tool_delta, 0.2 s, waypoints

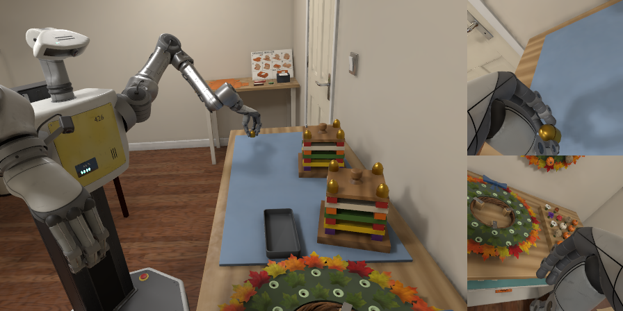R -249 297 353, 0 100 0, 79 0 -61, 30, tips 15 28 134, 25 73 135, 7 74 135, -11 74 132. L 47 498 1322, 0 100 0, -88 0 -48, 18, tips 16 -33 134, 26 -67 136, 6 -68 135, -11 -62 132. Base. Camera 558, -3 42 91, 100 8 0

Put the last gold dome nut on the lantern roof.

R500501500500500500501t500500500i500500500 L534493465500500490485t501485496i498511496m500505498r500502500
